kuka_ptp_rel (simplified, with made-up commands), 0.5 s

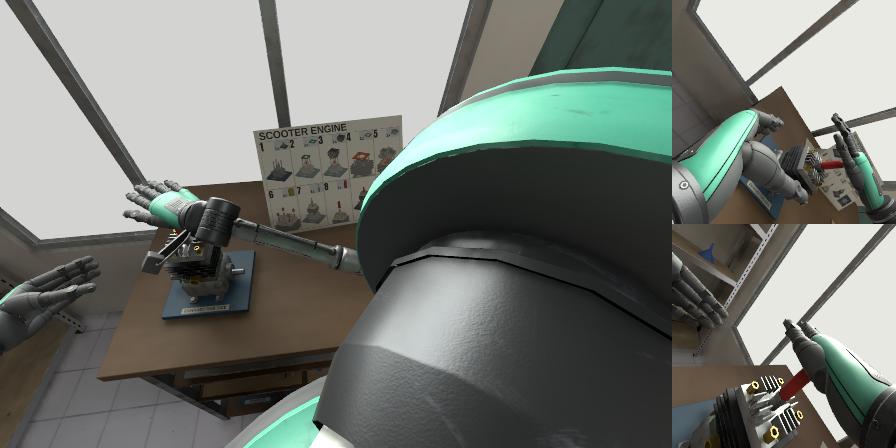R joints 9 25 -21 110 -4 -49 34, 553 -176 203, 48 2 -88, 88 3 48, 29, tips 55 104 74, 27 143 97, 4 153 101, -17 145 97, -40 122 86. L joints 33 12 -25 64 90 -53 28, 564 -23 216, -23 -97 -12, -92 17 35, 96, tips 15 12 123, 21 -106 124, 4 -106 125, -13 -107 122, -28 -104 102. Torso joints 445. Base. Head -54 48. Camera 47 -64 644, 39 -55 -74, -81 -58 0

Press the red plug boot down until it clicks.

R: PTP_REL {A1 -0.85, A2 -0.40, A3 -0.05, A4 -1.31, A5 -1.04, A6 1.87, A7 0.43}
R: GRIP(29.1)
